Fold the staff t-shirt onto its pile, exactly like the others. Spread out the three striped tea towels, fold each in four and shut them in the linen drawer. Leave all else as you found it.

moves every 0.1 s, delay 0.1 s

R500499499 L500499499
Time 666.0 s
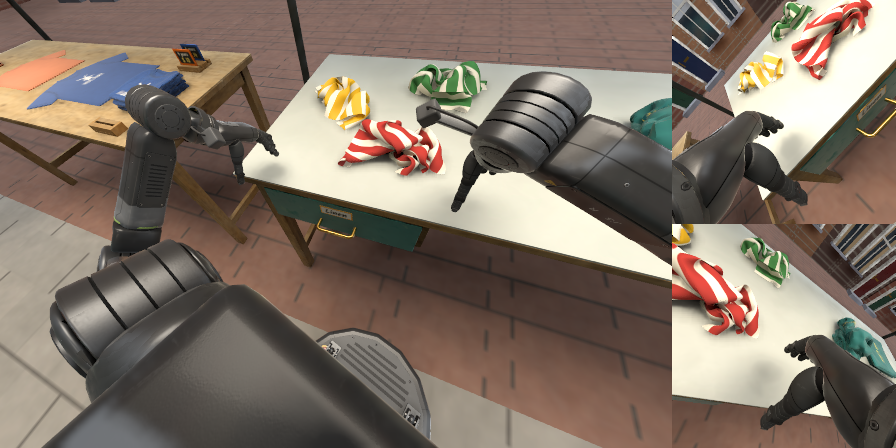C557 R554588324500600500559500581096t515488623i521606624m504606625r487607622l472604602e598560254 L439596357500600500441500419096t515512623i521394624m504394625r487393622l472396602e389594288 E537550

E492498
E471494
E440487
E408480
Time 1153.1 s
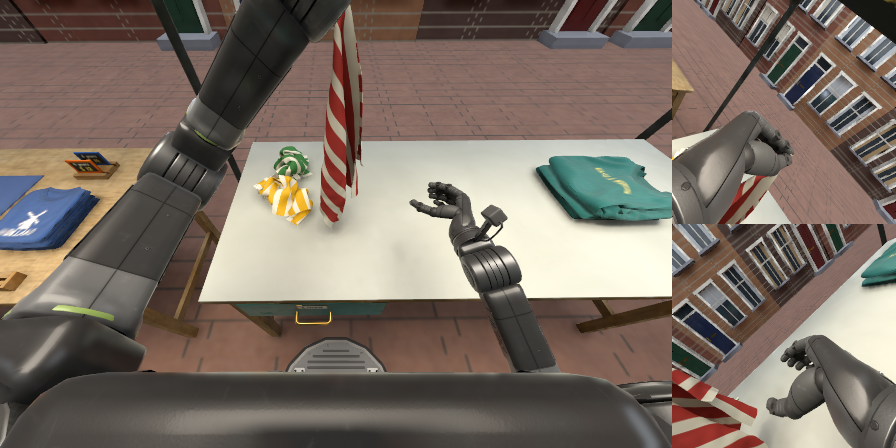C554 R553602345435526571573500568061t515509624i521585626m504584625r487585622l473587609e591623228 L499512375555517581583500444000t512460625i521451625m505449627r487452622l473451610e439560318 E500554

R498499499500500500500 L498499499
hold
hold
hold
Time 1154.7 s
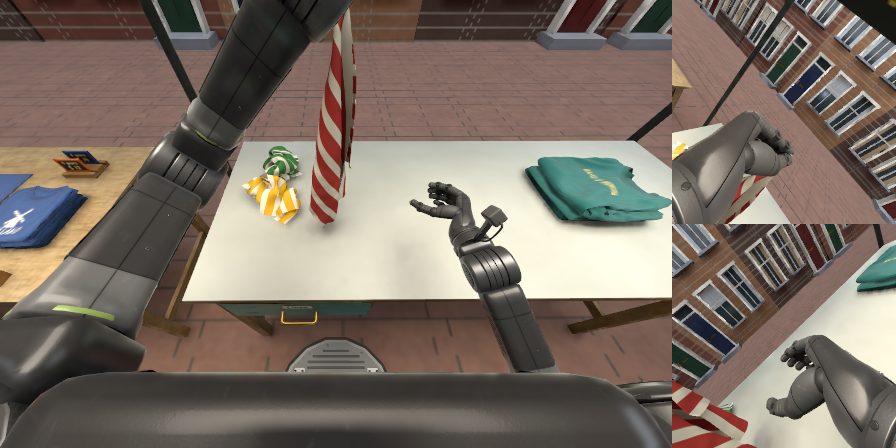C554 R553602345435526571574500568061t515509624i521585626m504584625r487585622l473587609e589623227 L499512375556517581583500444000t512460625i521451625m505449627r487452622l473451610e438560318 E500554

B500446501
L500499500 B500443501
B500441501
B500441501
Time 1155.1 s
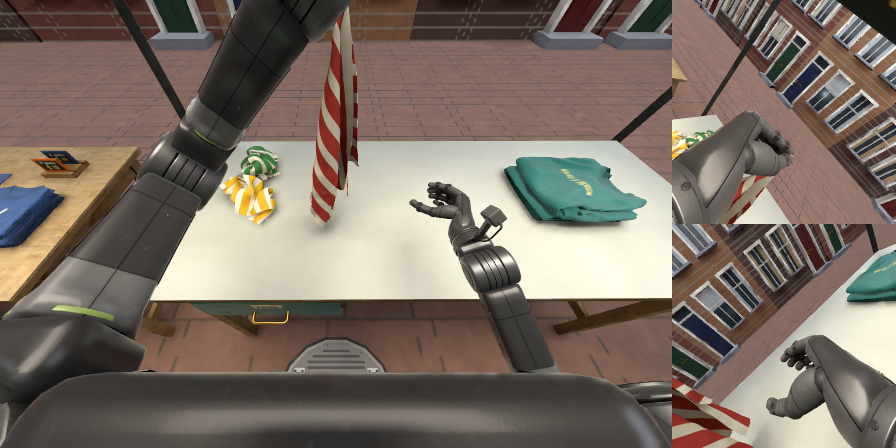C554 R553602345434526571573500568061t515509624i521585626m504584625r487585622l473587609e590624228 L499512375555517581583501444000t512460625i521451625m505449627r487452622l473451610e439560318 E500554

B499440502
B499442502
B500446501
B500450501
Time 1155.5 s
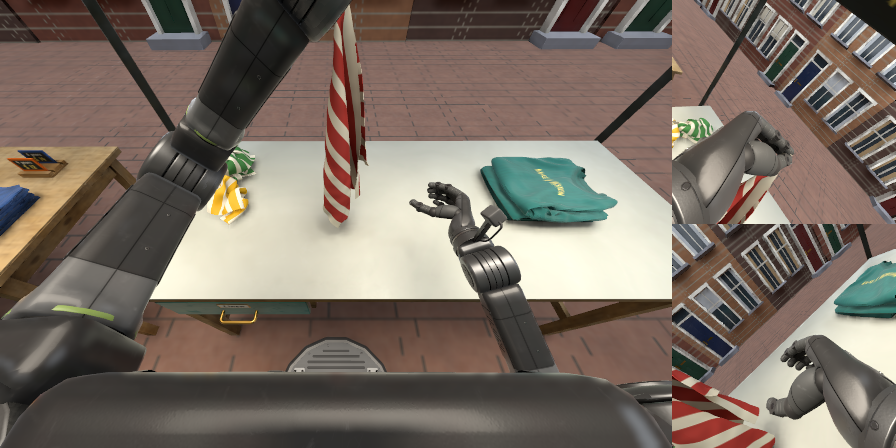C554 R552602345434526571573500568061t515509624i521585626m504584625r487585622l473587609e590624228 L499512375555517581583501444000t512460625i521451625m505449627r487452622l473451610e438560318 E500554

B500455501
B500461501
B500469501
B500477501
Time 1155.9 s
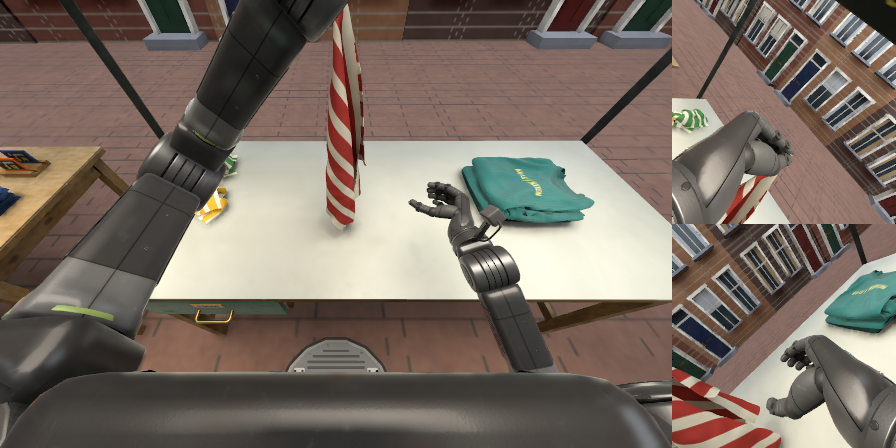C554 R552602345434526571573500568061t515509624i521585626m504584625r487585622l473587609e589624228 L498512375555518581583501444000t512460625i521451625m505449627r487452622l473451610e437560318 E500554

L496499499500500499500 B500485500
L496499499 B500493500
hold
hold
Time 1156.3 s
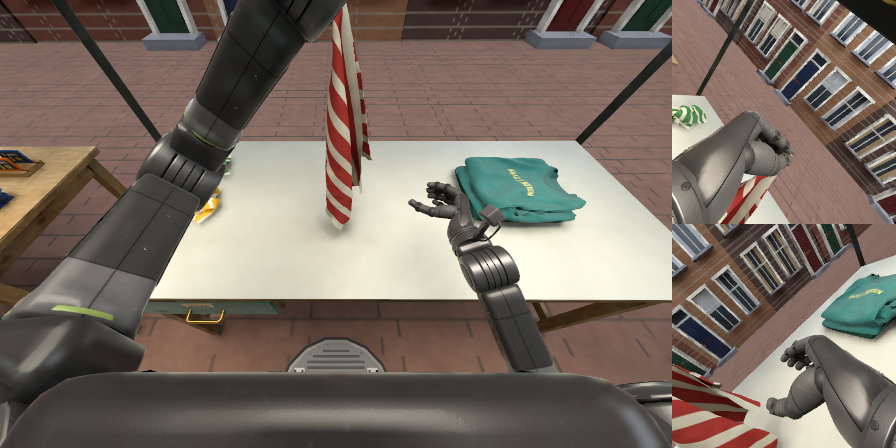C554 R552602345434526571573500568061t515509624i521585626m504584625r487585622l473587609e589624228 L498512375555517581583500444000t512460625i521451625m505449627r487452622l473451610e438561318 E500554

hold
hold
hold
hold
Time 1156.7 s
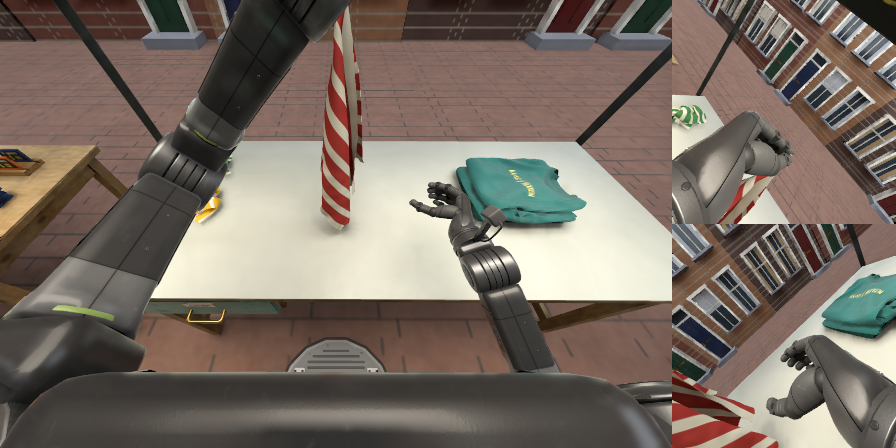C554 R553602345434526571573500568061t515509624i521585626m504584625r487585622l473587609e591624228 L499512375556517581583500444000t512460625i521451625m505449627r487452622l473451610e439560318 E500554

hold
hold
hold
L499499499
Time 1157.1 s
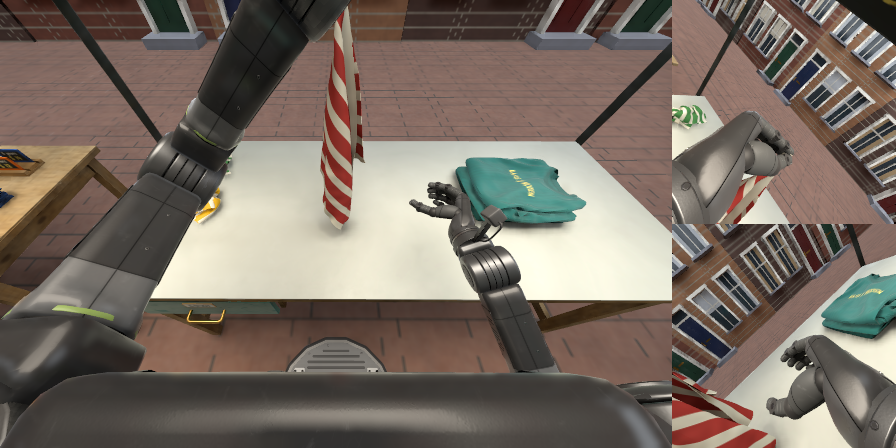C554 R553602345434526571573500568061t515509624i521585626m504584625r487585622l473587609e591624228 L499512375555517581583500444000t512460625i521451625m505449627r487452622l473451610e439560318 E500554

hold
hold
hold
hold
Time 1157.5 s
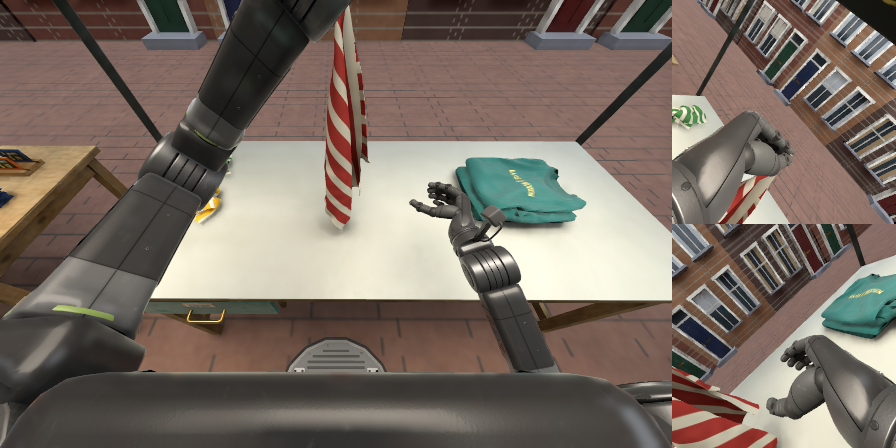C554 R553602345434526571573500568061t515509624i521585626m504584625r487585622l473587609e590624228 L499512375555517581583500444000t512460625i521451625m505449627r487452622l473451610e439560318 E500554

hold
hold
hold
hold
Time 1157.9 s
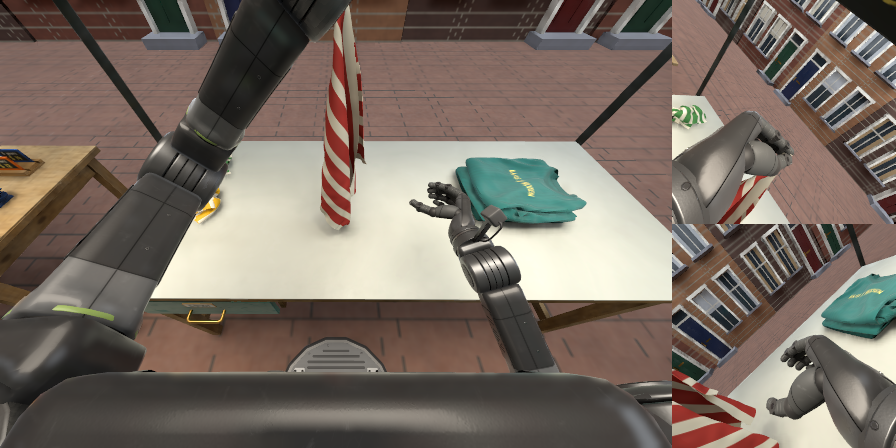C554 R553602345434526571573500568061t515509624i521585626m504584625r487585622l473587609e591624228 L499512375555517581583500444000t512460625i521451625m505449627r487452622l473451610e439560318 E500554

hold
hold
hold
hold
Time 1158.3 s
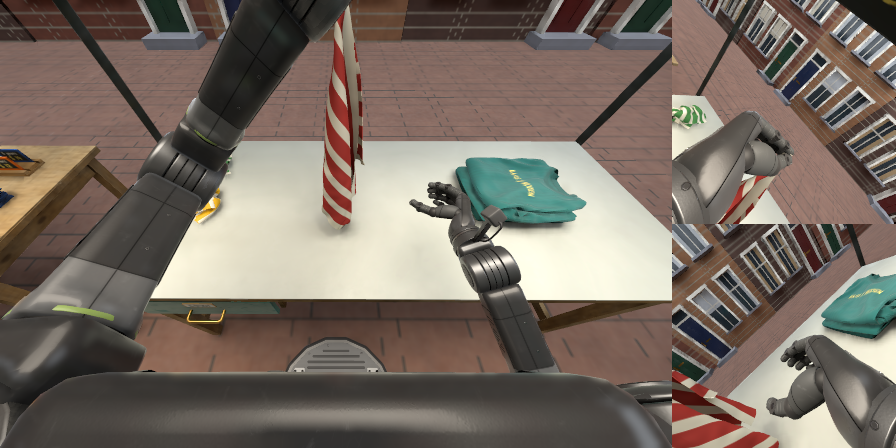C554 R553602345434526571573500568061t515509624i521585626m504584625r487585622l473587609e591624228 L499512375555517581583500444000t512460625i521451625m505449627r487452622l473451610e439560318 E500554

hold
hold
hold
hold
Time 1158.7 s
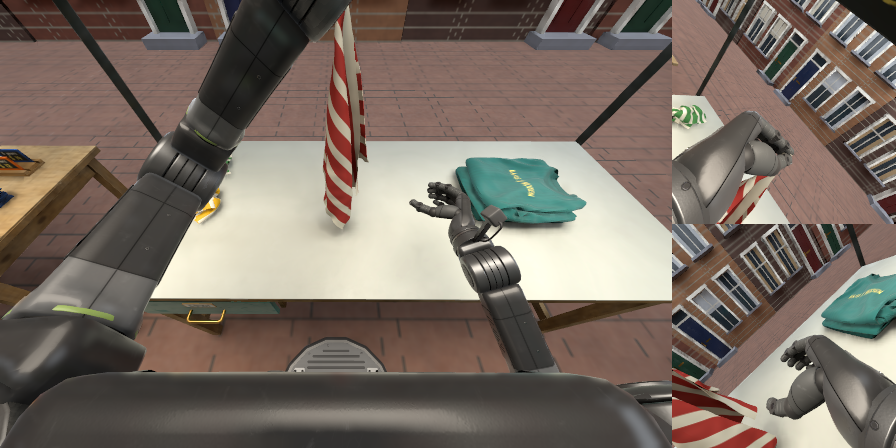C554 R553602345434526571573500568061t515509624i521585626m504584625r487585622l473587609e591624228 L499512375555517581583500444000t512460625i521451625m505449627r487452622l473451610e439560318 E500554

hold
hold
hold
hold
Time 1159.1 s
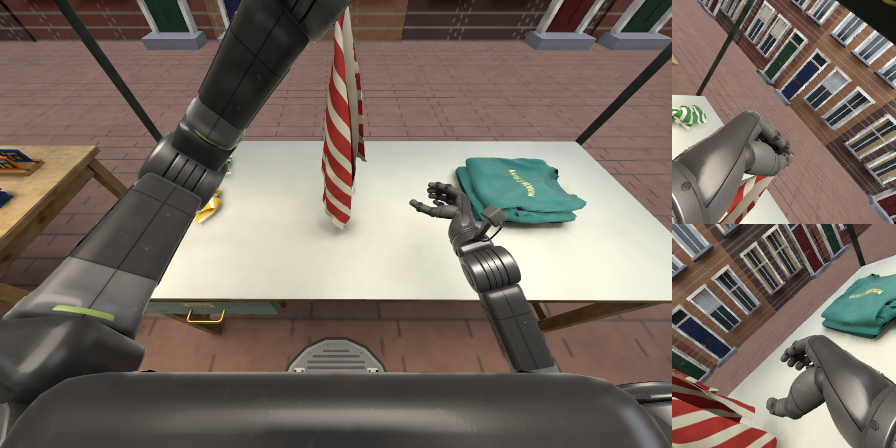C554 R553602345434526571573500568061t515509624i521585626m504584625r487585622l473587609e591624228 L499512375555517581583500444000t512460625i521451625m505449627r487452622l473451610e439560318 E500554

hold
hold
hold
hold
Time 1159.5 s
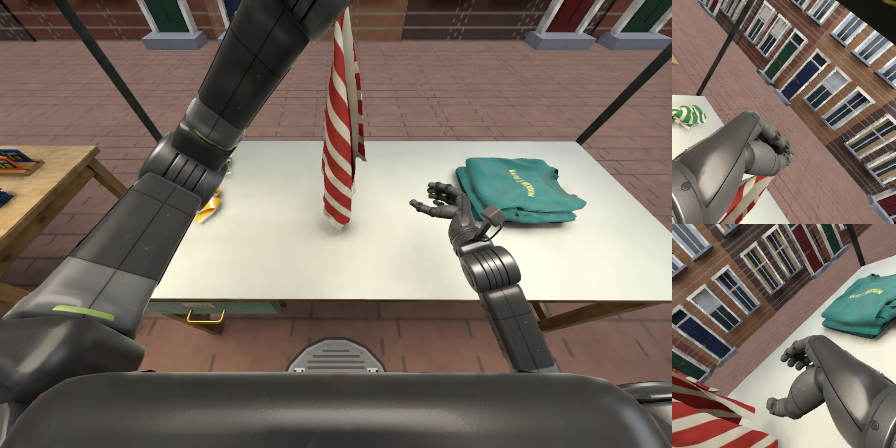C554 R553602345434526571573500568061t515509624i521585626m504584625r487585622l473587609e591624228 L499512375555517581583500444000t512460625i521451625m505449627r487452622l473451610e439560318 E500554

hold
hold
hold
hold
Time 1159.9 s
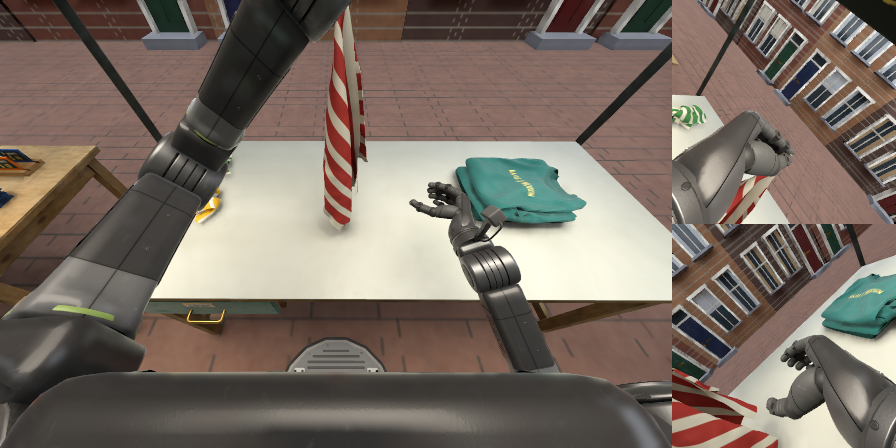C554 R553602345434526571573500568061t515509624i521585626m504584625r487585622l473587609e591624228 L499512375555517581583500444000t512460625i521451625m505449627r487452622l473451610e439560318 E500554

hold
hold
hold
hold
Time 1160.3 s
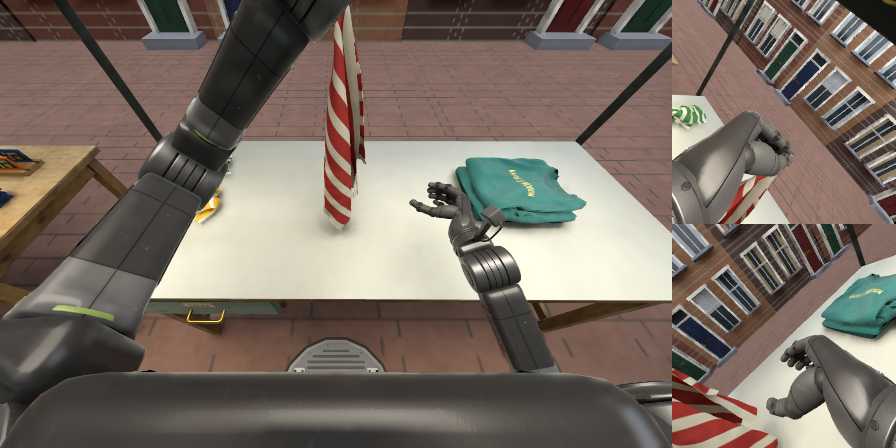C554 R553602345434526571573500568061t515509624i521585626m504584625r487585622l473587609e591624228 L499512375555517581583500444000t512460625i521451625m505449627r487452622l473451610e439560318 E500554

hold
hold
hold
hold
hold
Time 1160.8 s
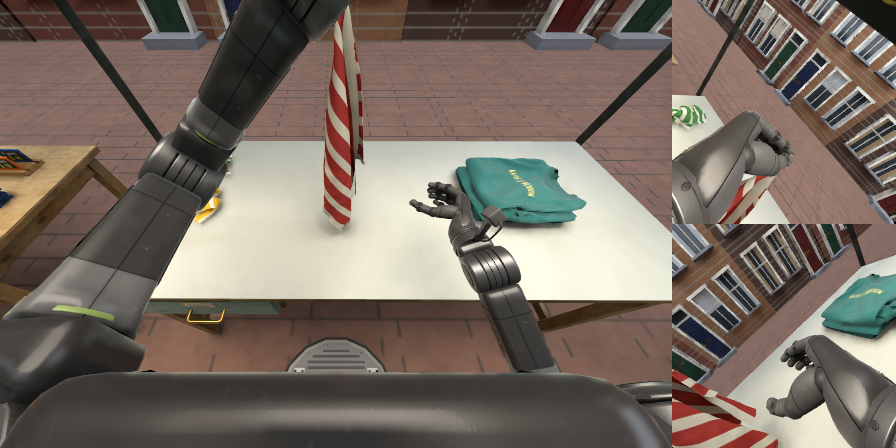C554 R553602345434526571573500568061t515509624i521585626m504584625r487585622l473587609e591624228 L499512375555517581583500444000t512460625i521451625m505449627r487452622l473451610e439560318 E500554

hold
hold
hold
hold
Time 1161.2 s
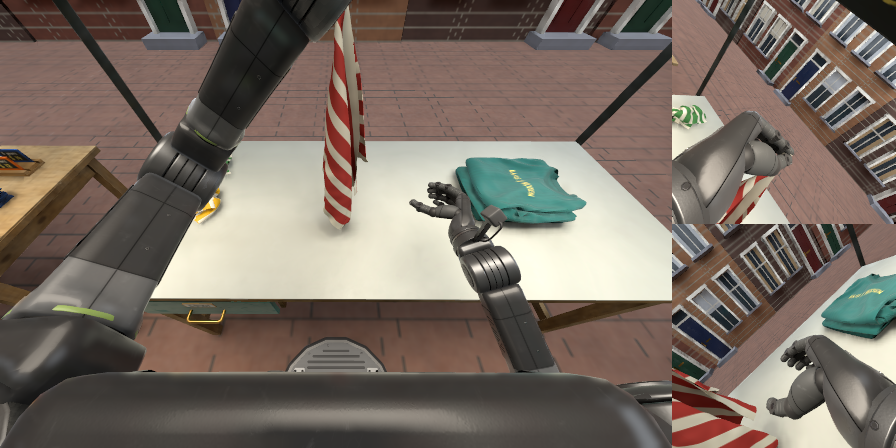C554 R553602345434526571573500568061t515509624i521585626m504584625r487585622l473587609e591624228 L499512375555517581583500444000t512460625i521451625m505449627r487452622l473451610e439560318 E500554

hold
hold
hold
hold
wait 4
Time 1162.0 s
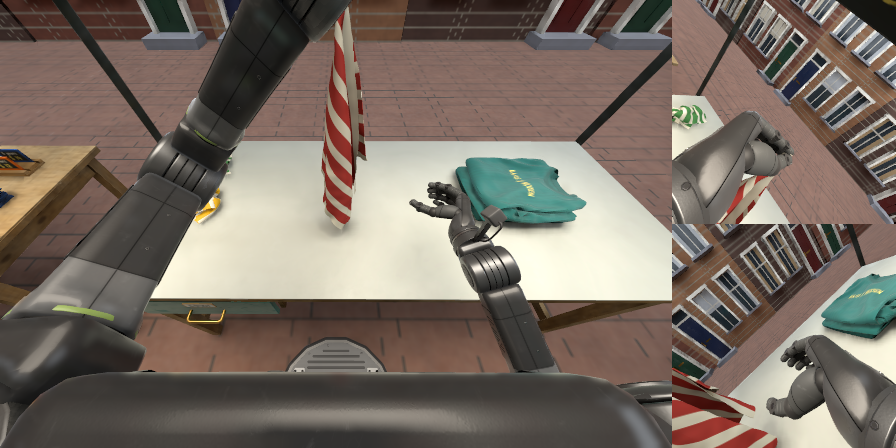C554 R553602345434526571573500568061t515509624i521585626m504584625r487585622l473587609e591624228 L499512375555517581583500444000t512460625i521451625m505449627r487452622l473451610e439560318 E500554

hold
hold
hold
hold
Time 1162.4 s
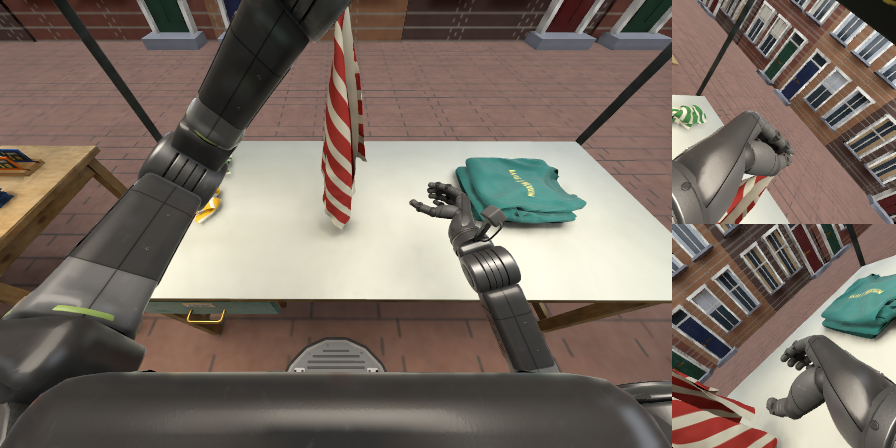C554 R553602345434526571573500568061t515509624i521585626m504584625r487585622l473587609e591624228 L499512375555517581583500444000t512460625i521451625m505449627r487452622l473451610e439560318 E500554

hold
R492489504501499501500t500502500i500501500m500499500r500499500l500498500
R483479509502499502500t500506500i500495500m500495500r500494500l500494500
R474473515503499502500i500490500r500490500
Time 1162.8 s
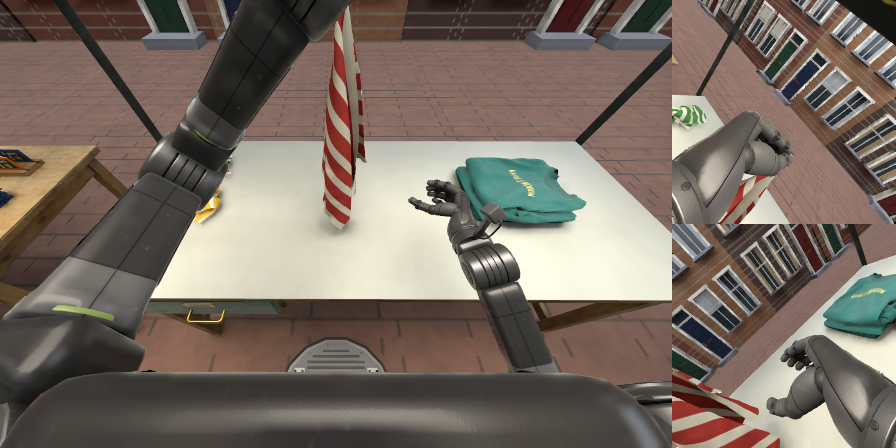C554 R551599347434524571573500568060t515510624i521585626m504584626r487584622l473586609e590624229 L499512375555517581583500444000t512460625i521451625m505449627r487452622l473451610e439560318 E500554

R469473519503498503500t500505500m500495500r500495500l500495500
R466479522503498503500t500504500m500495500r500495500l500495500
R464487523503498503500t500504500m500495500e473506534
R463495523t500504500
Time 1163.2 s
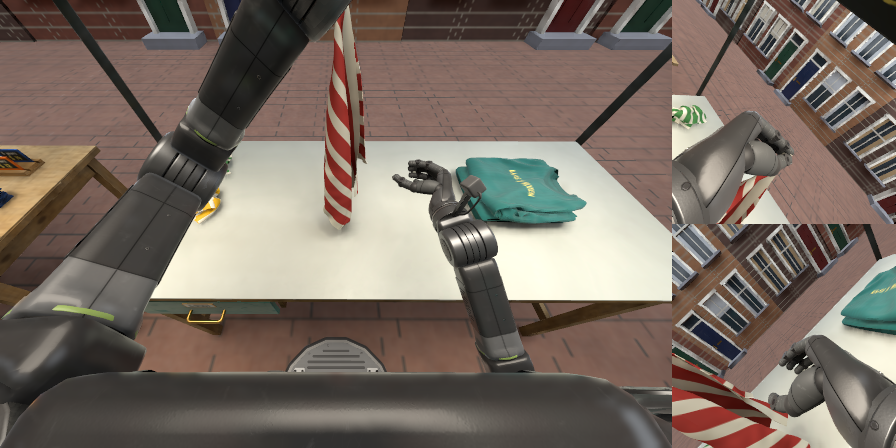C554 R536589356431518570571500570044t515517624i521575626m504576626r487575622l473577609e578628247 L499512375555517581583500444000t512460625i521451625m505449627r487452622l473451610e439560318 E500554

R464500524t500505499i500496499m500499499
R469504520t500501500i500499500e478500522
R477505515e493497517
R488503507m500500501e500498509
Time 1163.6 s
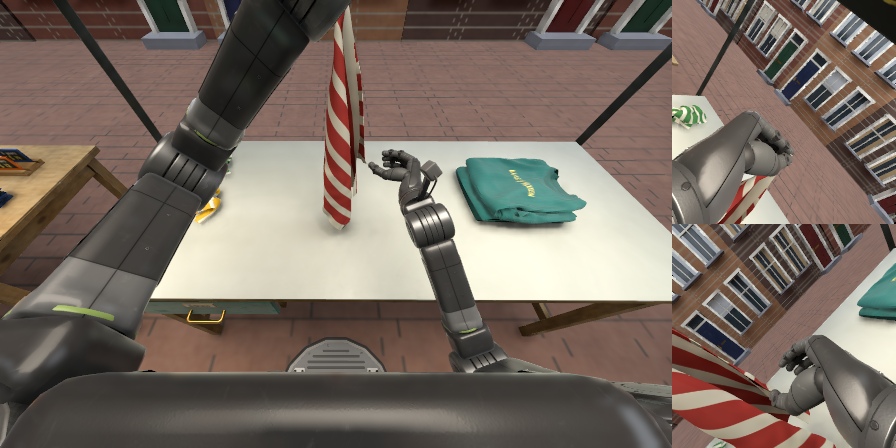C554 R524591364430517570571500571039t515520624i521573626m504575625r487575622l473577609e569629255 L499512375555517581583500444000t512460625i521451625m505449627r487452622l473451610e439560318 E500554

hold
hold
hold
hold
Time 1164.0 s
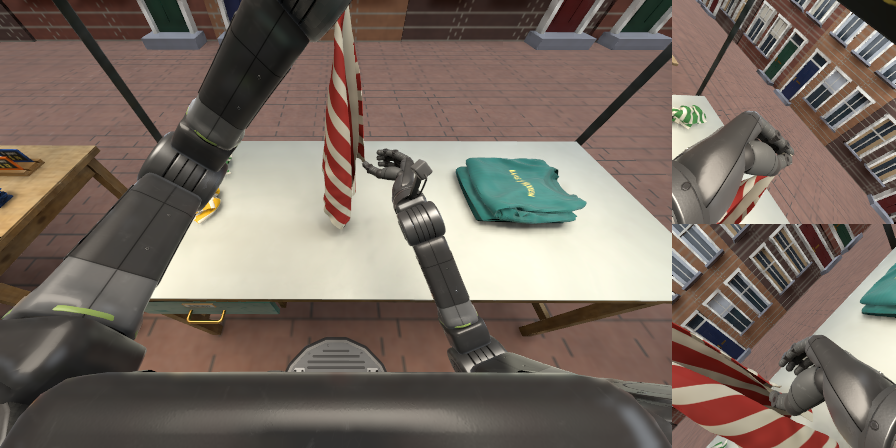C554 R522591365430517570571500571040t515519624i521574626m504575626r487575622l473577609e569629257 L499512374555517581583500444000t512460625i521451625m505449627r487452622l473451610e439560318 E500554

hold
hold
R501499499
hold
hold
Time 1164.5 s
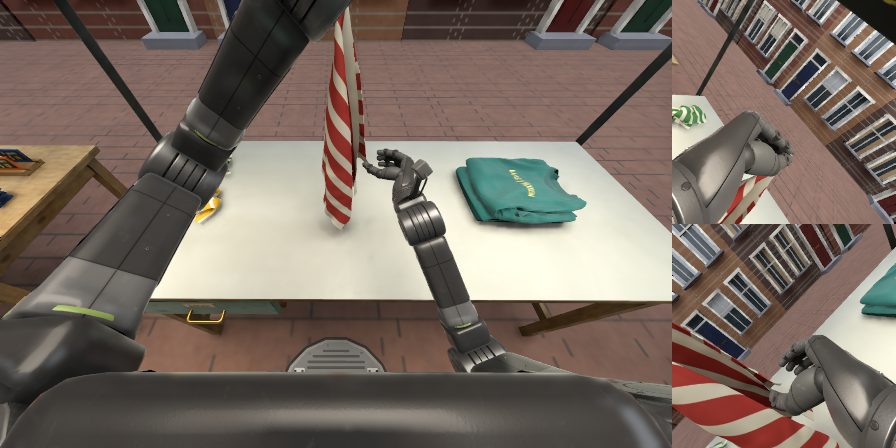C554 R523591365430517570571500571040t515519624i521574626m504574626r487575622l473577609e569629257 L499512375555517581583500444000t512460625i521451625m505449627r487452622l473451610e439560318 E500554

hold
hold
hold
hold
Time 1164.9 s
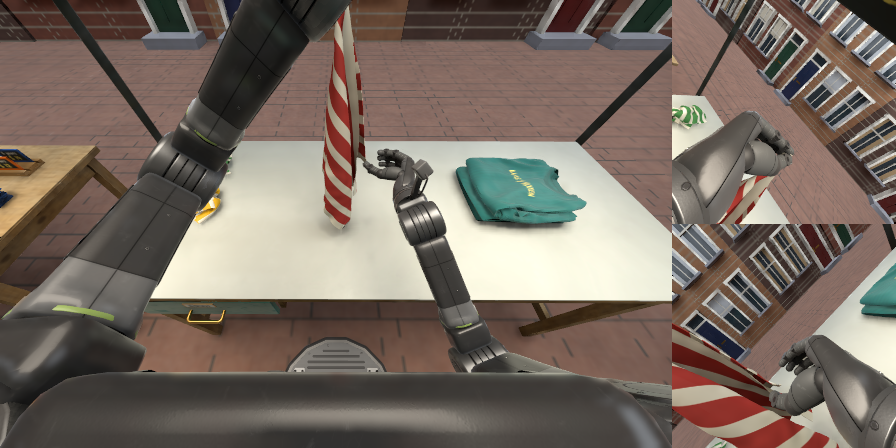C554 R523591365431517570571500571040t515519624i521574626m504574626r487575622l473577609e569628257 L499512375555517581583500444000t512460625i521451625m505449627r487452622l473451610e439560318 E500554

hold
hold
hold
hold
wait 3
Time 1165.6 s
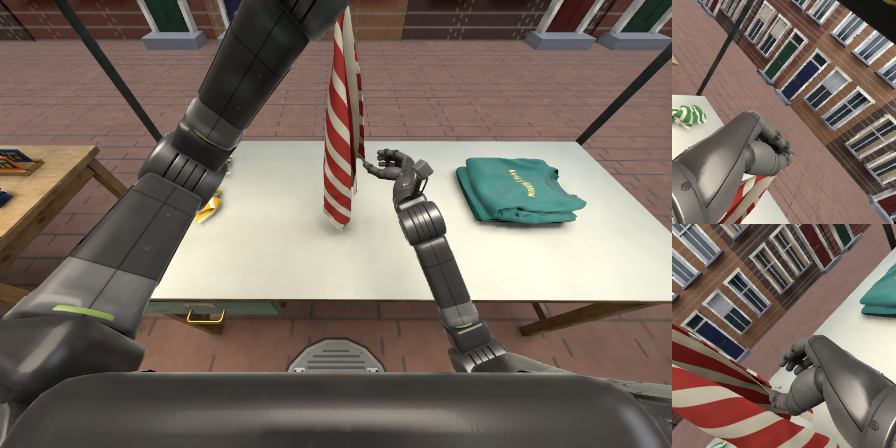C554 R523591365431517570571500571040t515519624i521574626m504574626r487575622l473577609e569628257 L499512375555517581583500444000t512460625i521451625m505449627r487452622l473451610e439560318 E500554

hold
hold
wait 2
R497499501
R494500504e502498507
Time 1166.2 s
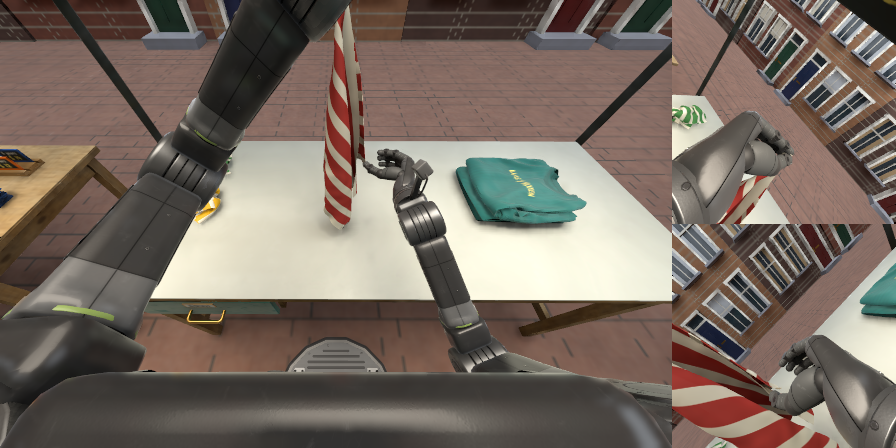C554 R523591366431517570571500571040t515519624i521574626m504574626r487575622l473577609e569628258 L499512375555517581583500444000t512460625i521451625m505449627r487452622l473451610e439560318 E500554

R491501506e504496510
R491501508e502496511
R490501509e499497511
R490501508e499497511
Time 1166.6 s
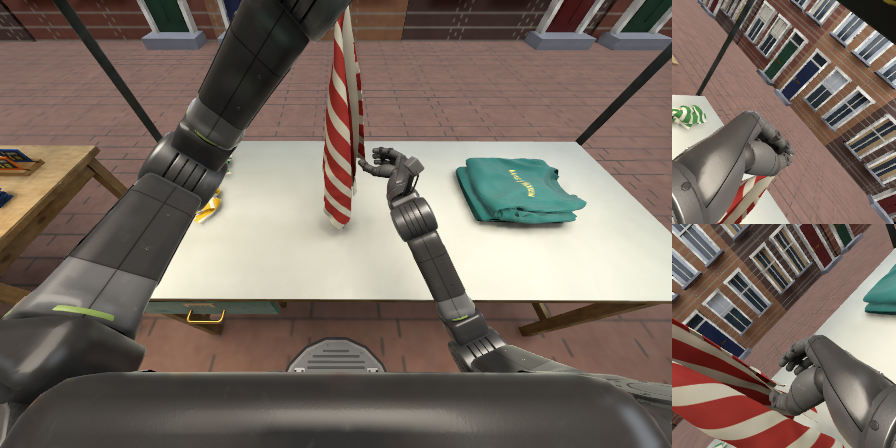C554 R520592369431517570571500570040t515519624i521574626m504574626r487575622l473577609e570627261 L499512375555517581583500444000t512460625i521451625m505449627r487452622l473451610e439560318 E500554

R491501506e501497510
R494500504e503496508
R497500502
hold
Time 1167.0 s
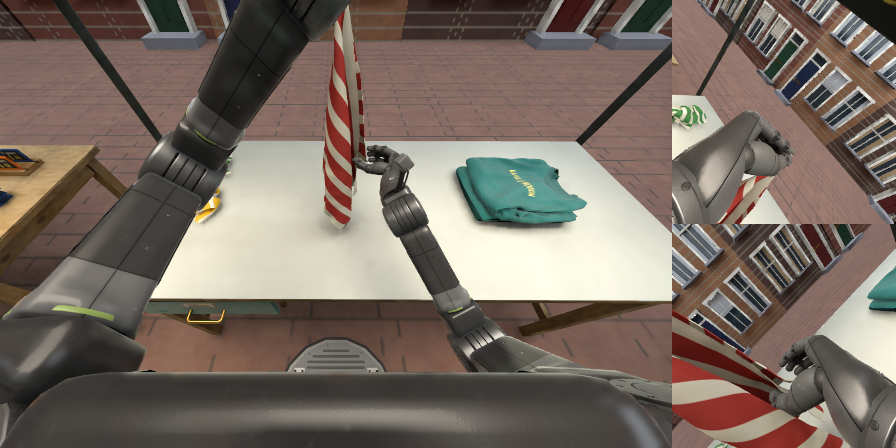C554 R517593372431517570571500570040t515519624i521574626m504574626r487575622l473577609e570626265 L499512374555517581583500444000t512460625i521451625m505449627r487452622l473451610e439560318 E500554

hold
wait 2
Ri500497499m500499499r500499500l500499500
Rt500505500i500493499m500494499r500494500l500495500
Ri500494500m500495500l500495500
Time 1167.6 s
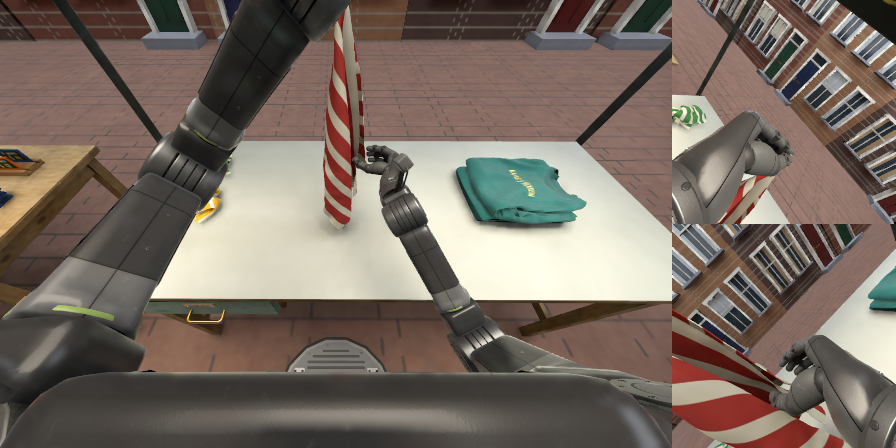C554 R516593372431517570571500571040t515519624i521573626m504574625r487574622l473577609e570626265 L499512374555517581583500444000t512460625i521451625m505449627r487452622l473451610e439560318 E500554

Ri500496500m500496500r500494500l500495500
Rt500504500i500496500m500496500r500494500l500495500
Rt500504500i500495500m500495500r500494500l500495500
Rt500504500m500495500r500494500l500495500
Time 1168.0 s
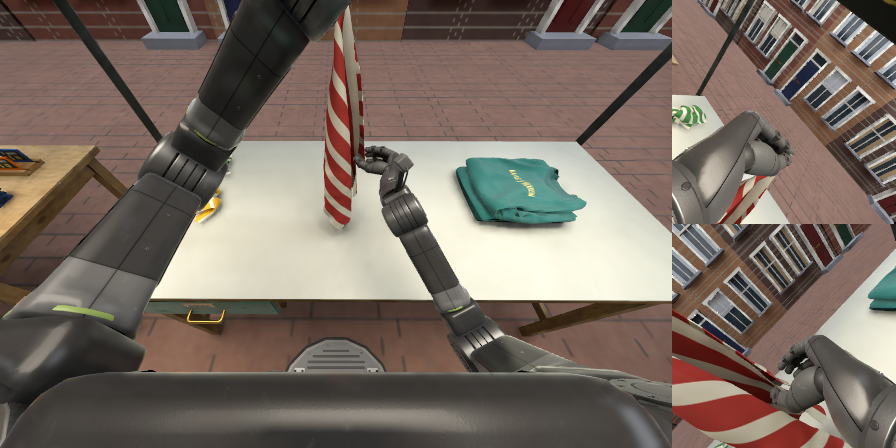C554 R516593372431517570571500571028t515524624i521567625m504568625r487567622l473570609e570626265 L499512374555517581583500444000t512460625i521451625m505449627r487452622l473451610e439560318 E500554

Rt500504500i500495500m500495500r500494500l500495500
Rt500504500i500495500m500495500r500494500l500495500
Rt500504500i500495500m500495500r500494499l500495500
Rt500504500i500495500m500495500r500494499l500495500
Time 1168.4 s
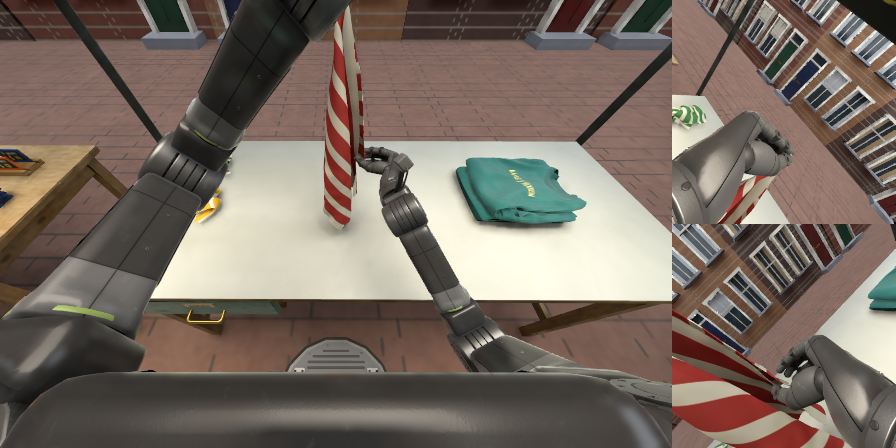C554 R516593372431517570571500571017t515529624i521560625m504562625r487559622l472564609e570626265 L499512374555517581583500444000t512460625i521451625m505449627r487452622l473451610e439560318 E500554

Rt500505500i500495500m500495500r500494500l500495500
Rt500505500i500495500m500495500l500495500
Rt500505500i500494500m500495500r500495500l500495500
Rt500505500i500494499m500495500r500495500l500495500
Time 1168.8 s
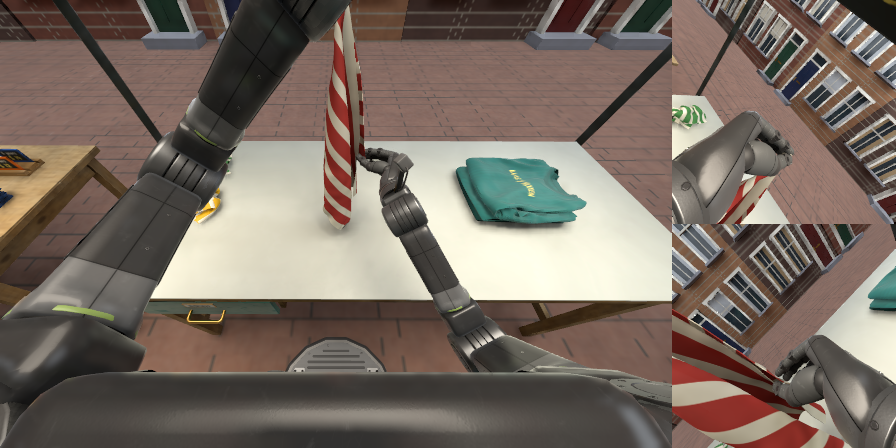C554 R516593372431517570571500571006t515535624i521554626m504555625r487552622l472557609e570626265 L499512374555517581583500444000t512460625i521451625m505449627r487452622l473451610e439560318 E500554

Rt500505500i500494498m500495500l500495500
Rt499506500m500495500l501495500
Rt500507500m500496500
Ri500498499m500499499
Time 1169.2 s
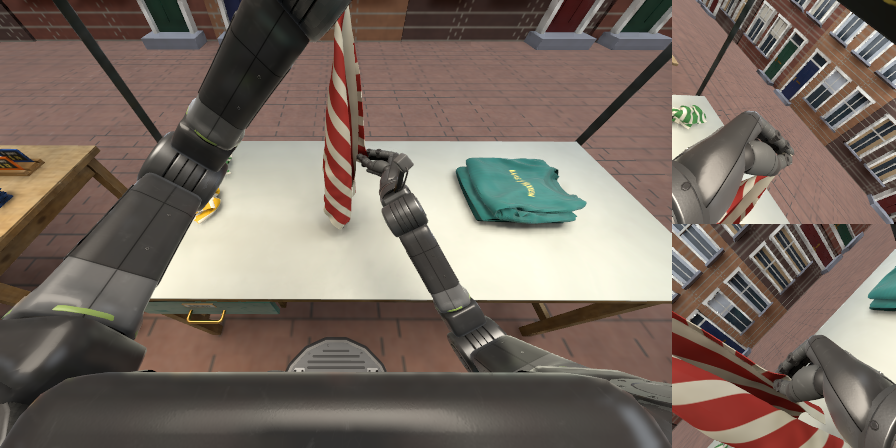C554 R516593372431517570571500571000t515538625i521551625m504550626r487547622l472551609e570626265 L499512374555517581583500444000t512460625i521451625m505449627r487452622l473451610e439560318 E500554

Rt502517494i499492497m500495497l500499500
Rt503528487i498485494m501491495
Rt504534482i498480491m501489494
hold
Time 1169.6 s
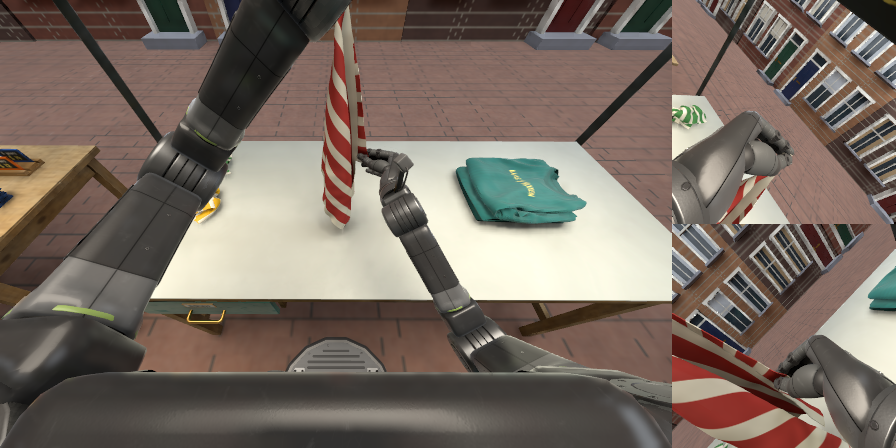C554 R516593372431517570571500571000t514540625i519551625m504549626r487547622l472549609e570626265 L499512374555517581583500444000t512460625i521451625m505449627r487452622l473451610e439560318 E500554

hold
Rt505532484m503491496
R501498499
R504497498
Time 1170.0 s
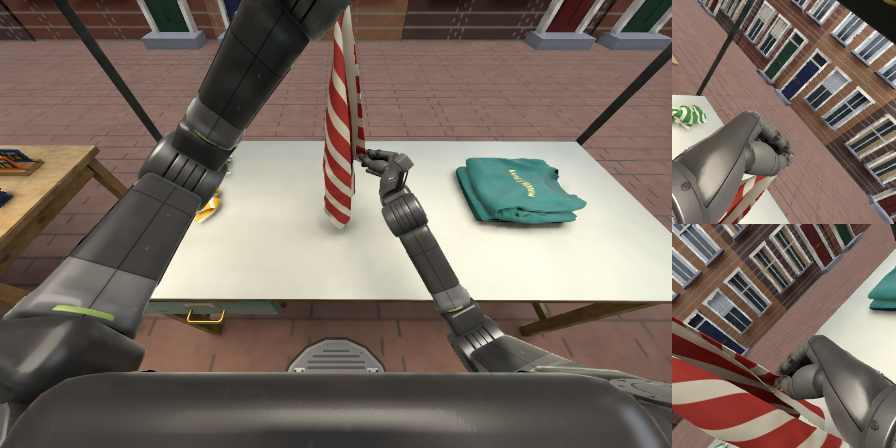C554 R516593372430517570571500571000t515542625i520551626m503549625r487547622l472549609e570626265 L499512374555517581583500444000t512460625i521451625m505449627r487452622l473451610e439560318 E500554

R509496497m501490495
R513496496
R517495496
R517494496
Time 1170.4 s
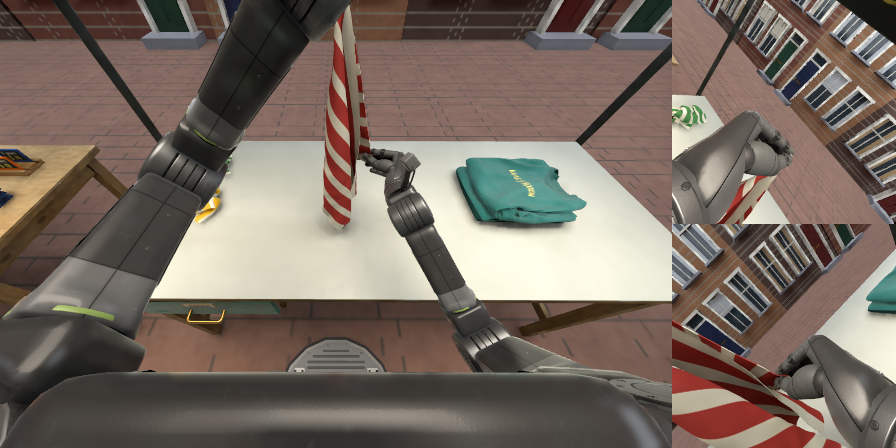C554 R520592371431517570571500571000t515541625i520551626m502548625r487547622l472549609e573625264 L499512374555517581583500444000t512460625i521451625m505449627r487452622l473451610e439560318 E500554

R518494496
R517495496
R516495495e519494497
R513495496e516495498
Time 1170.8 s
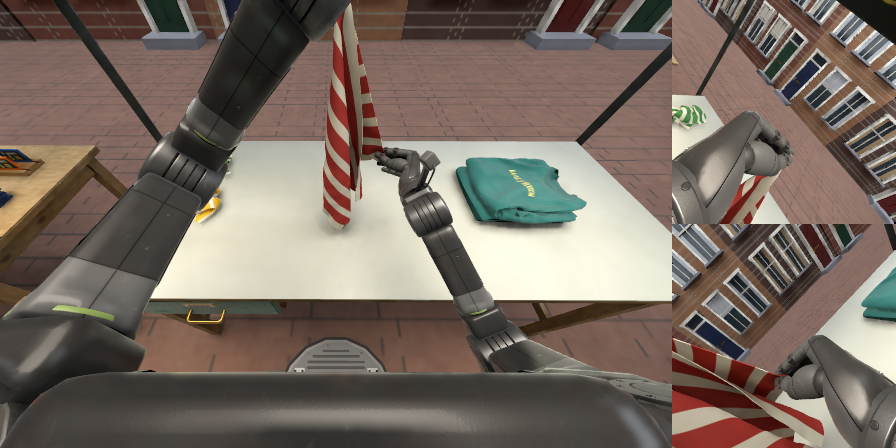C554 R527590370430517570571500571000t515541625i520551626m502548625r487547622l472549609e579624263 L499512374556517581583500444000t512460625i521451625m505449627r487452622l473451610e439560318 E500554

R509496497
R504498498
hold
hold
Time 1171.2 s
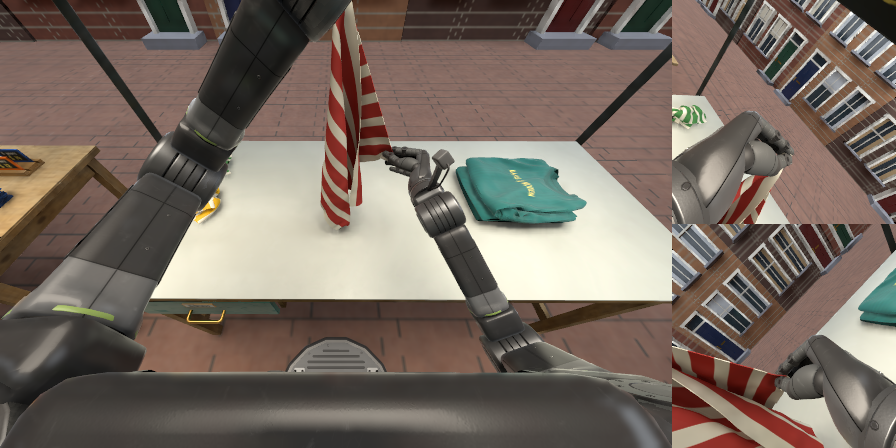C554 R532589369430517570571500571000t515541625i520551626m502548625r487547622l472549609e584623262 L499512375555517581583500444000t512460625i521451625m505449627r487452622l473451610e439560318 E500554

hold
hold
hold
hold
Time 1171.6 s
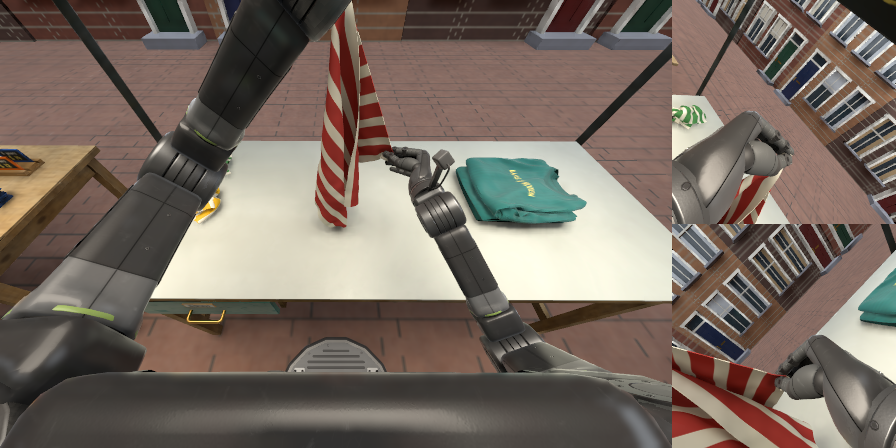C554 R532589369430517570571500571000t515541625i520551626m502548625r487547622l472549609e584623262 L499512374555517581583500444000t512460625i521451625m505449627r487452622l473451610e439560318 E500554

hold
hold
hold
hold
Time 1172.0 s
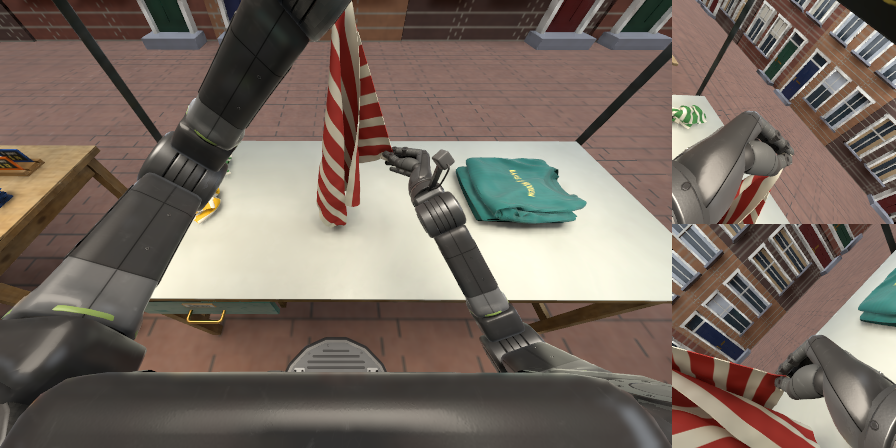C554 R532589369430517570571500571000t515541625i520551626m502548625r487547622l472549609e584623262 L499512374555517581583500444000t512460625i521451625m505449627r487452622l473451610e439560318 E500554

hold
hold
hold
hold
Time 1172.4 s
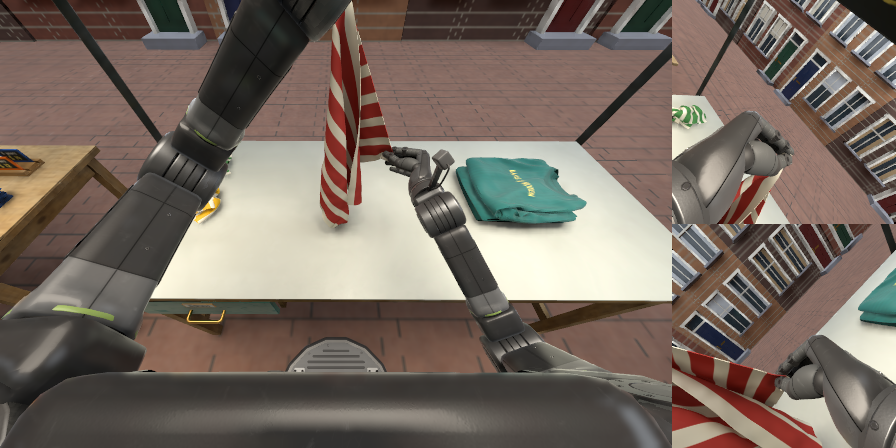C554 R532589369430517570571500571000t515541625i520551626m502548625r487547622l472549609e584623262 L499512374555517581583500444000t512460625i521451625m505449627r487452622l473451610e439560318 E500554

hold
hold
hold
hold
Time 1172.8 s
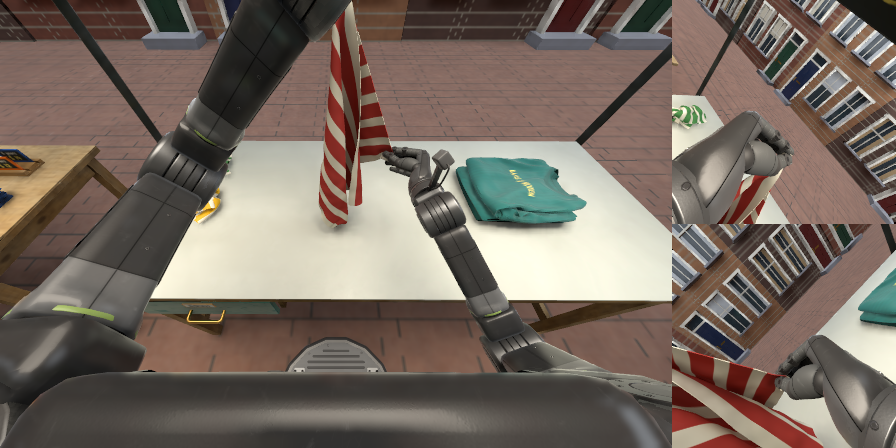C554 R532589369430517570571500571000t515541625i520551626m502548625r487547622l472549609e584623262 L499512374555517581583500444000t512460625i521451625m505449627r487452622l473451610e439560318 E500554

hold
hold
hold
hold
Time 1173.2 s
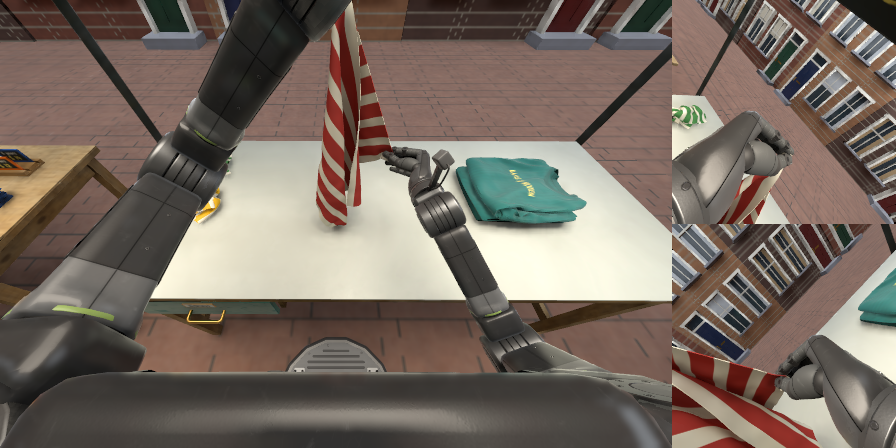C554 R532589369430517570571500571000t515541625i520551626m502548625r487547622l472549609e584623262 L499512374555517581583500444000t512460625i521451625m505449627r487452622l473451610e439560318 E500554

hold
hold
hold
hold
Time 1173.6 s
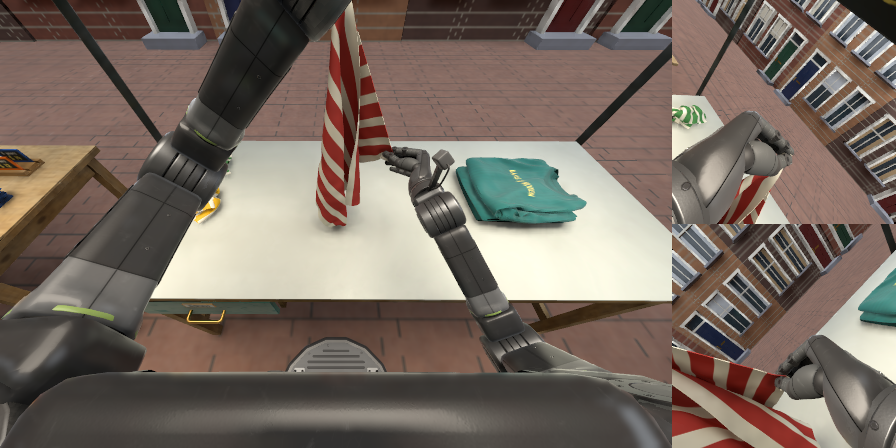C554 R532589369430517570571500571000t515541625i520551626m502548625r487547622l472549609e584623262 L499512374555517581583500444000t512460625i521451625m505449627r487452622l473451610e439560318 E500554

hold
hold
hold
hold
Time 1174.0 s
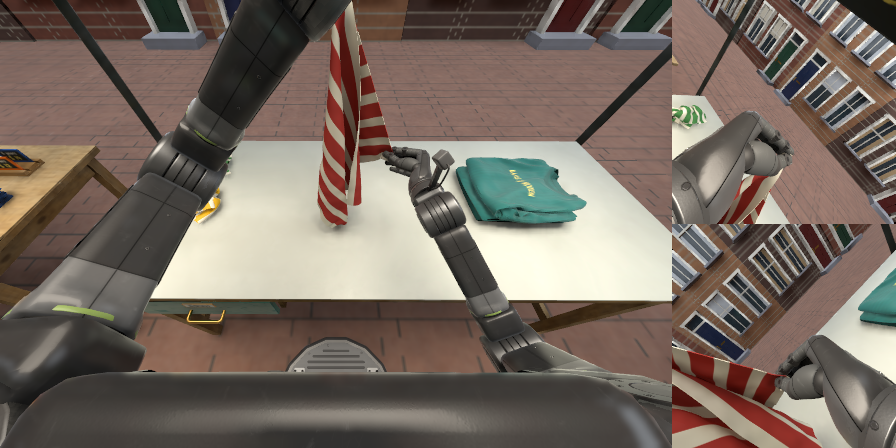C554 R532589369430517570571500571000t515541625i520551626m502548625r487547622l472549609e584623262 L499512374555517581583500444000t512460625i521451625m505449627r487452622l473451610e439560318 E500554

hold
hold
hold
hold
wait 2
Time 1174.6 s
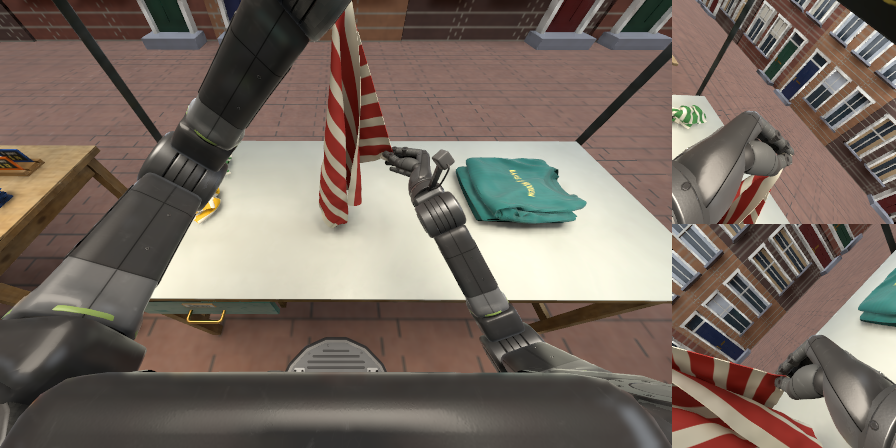C554 R532589369430517570571500571000t515541625i520551626m502548625r487547622l472549609e584623262 L499512374555517581583500444000t512460625i521451625m505449627r487452622l473451610e439560318 E500554

hold
hold
hold
hold
